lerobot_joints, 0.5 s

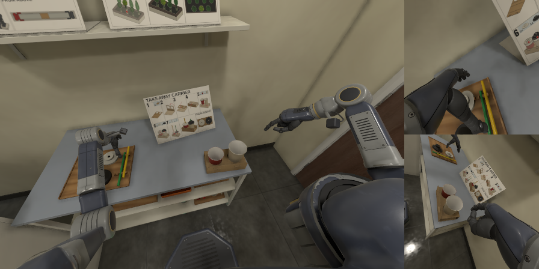R joints 90 71 -66 85 98 -89 -52, 409 -450 283, 0 0 -100, 72 69 0, 0, tips 33 78 95, 29 110 122, 6 40 64, -10 37 59, -22 37 55. L joints 20 39 -14 68 7 -69 3, 638 310 126, -1 0 -100, -98 -18 1, 96, tips 17 21 117, 21 -115 119, 4 -115 121, -12 -116 117, -28 -111 98. Torso joints 660. Base. Camera 110 -20 719, 64 -16 -75, -24 -97 0
{"right_j1.pos": 90.0, "right_j2.pos": 71.3, "right_j3.pos": -65.5, "right_j4.pos": 84.8, "right_j5.pos": 98.0, "right_j6.pos": -89.2, "right_j7.pos": -51.9, "right_grip.pos": 0, "right_thumb_x.pos": 33.2, "right_thumb_y.pos": 77.7, "right_thumb_z.pos": 94.6, "right_index_x.pos": 28.8, "right_index_y.pos": 109.9, "right_index_z.pos": 121.6, "right_middle_x.pos": 5.6, "right_middle_y.pos": 40.1, "right_middle_z.pos": 63.6, "right_ring_x.pos": -9.5, "right_ring_y.pos": 37.4, "right_ring_z.pos": 59.1, "right_little_x.pos": -21.8, "right_little_y.pos": 37.3, "right_little_z.pos": 54.8, "left_j1.pos": 20.2, "left_j2.pos": 39.1, "left_j3.pos": -13.8, "left_j4.pos": 67.6, "left_j5.pos": 7.0, "left_j6.pos": -69.4, "left_j7.pos": 3.3, "left_grip.pos": 100, "left_thumb_x.pos": 16.8, "left_thumb_y.pos": 21.1, "left_thumb_z.pos": 117.5, "left_index_x.pos": 21.3, "left_index_y.pos": -114.6, "left_index_z.pos": 119.1, "left_middle_x.pos": 3.8, "left_middle_y.pos": -115.0, "left_middle_z.pos": 120.5, "left_ring_x.pos": -12.4, "left_ring_y.pos": -115.9, "left_ring_z.pos": 116.5, "left_little_x.pos": -27.9, "left_little_y.pos": -110.7, "left_little_z.pos": 97.8, "t1.pos": 660.0, "forward.pos": 0.0, "left.pos": 0.0, "turn_left.pos": 0.0}

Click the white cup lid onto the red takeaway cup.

{"right_j1.pos": 90.1, "right_j2.pos": 71.2, "right_j3.pos": -65.6, "right_j4.pos": 84.7, "right_j5.pos": 98.0, "right_j6.pos": -89.2, "right_j7.pos": -51.9, "right_grip.pos": 0, "right_thumb_x.pos": 33.1, "right_thumb_y.pos": 77.7, "right_thumb_z.pos": 95.3, "right_index_x.pos": 28.7, "right_index_y.pos": 109.4, "right_index_z.pos": 121.4, "right_middle_x.pos": 5.6, "right_middle_y.pos": 40.1, "right_middle_z.pos": 63.5, "right_ring_x.pos": -9.5, "right_ring_y.pos": 37.5, "right_ring_z.pos": 59.2, "right_little_x.pos": -21.5, "right_little_y.pos": 37.4, "right_little_z.pos": 55.1, "left_j1.pos": 26.7, "left_j2.pos": 48.3, "left_j3.pos": -12.4, "left_j4.pos": 50.4, "left_j5.pos": 10.8, "left_j6.pos": -61.2, "left_j7.pos": -2.5, "left_grip.pos": 100, "left_thumb_x.pos": 16.8, "left_thumb_y.pos": 21.3, "left_thumb_z.pos": 117.4, "left_index_x.pos": 21.2, "left_index_y.pos": -113.8, "left_index_z.pos": 119.7, "left_middle_x.pos": 3.8, "left_middle_y.pos": -115.0, "left_middle_z.pos": 120.4, "left_ring_x.pos": -12.4, "left_ring_y.pos": -116.0, "left_ring_z.pos": 116.4, "left_little_x.pos": -28.6, "left_little_y.pos": -112.8, "left_little_z.pos": 95.4, "t1.pos": 660.5, "forward.pos": 0.0, "left.pos": -0.2, "turn_left.pos": 0.0}
